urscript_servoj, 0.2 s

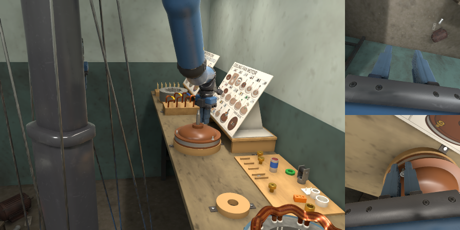R joints -14 31 51 0 -82 -154, 610 -92 79, 0 0 -100, -22 -98 1, 13. L joints 44 -7 125 1 -103 -2, 347 458 217, 19 18 -97, -67 74 1, 40. Torso joints 845. Base. Camera -520 -591 515, 81 49 -32, 52 -85 2
servoj([-0.2373, 0.5432, 0.8910, -0.0078, -1.4226, -2.6822]) # right
rq_move(220) # right
servoj([0.7764, -0.1215, 2.1893, 0.0149, -1.7973, -0.0302]) # left
rq_move(147) # left
set_torso([0.845])
set_base([0.000, 0.000, 0.0000])

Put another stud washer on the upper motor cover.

servoj([-0.2381, 0.5526, 0.8595, -0.0079, -1.4008, -2.6811]) # right
rq_move(231) # right
set_base([0.000, 0.000, -0.0002])
